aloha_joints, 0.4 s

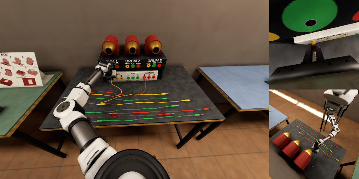R joints -50 83 84 72 -71 -67 -22, 952 158 852, 48 -1 -87, -1 -100 0, 12. Torso joints 586. Base. Head -4 44. Camera 252 -5 1382, 72 -5 -69, -6 -100 0
[-0.880, 1.452, 1.458, 1.250, -1.243, -1.165, -0.386, 0.11, 0.586, 0.000, 0.000, 0.000, -0.063, 0.765]

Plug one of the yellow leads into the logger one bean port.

[-0.881, 1.451, 1.457, 1.256, -1.237, -1.158, -0.391, 0.25, 0.586, 0.000, 0.000, 0.000, -0.064, 0.765]
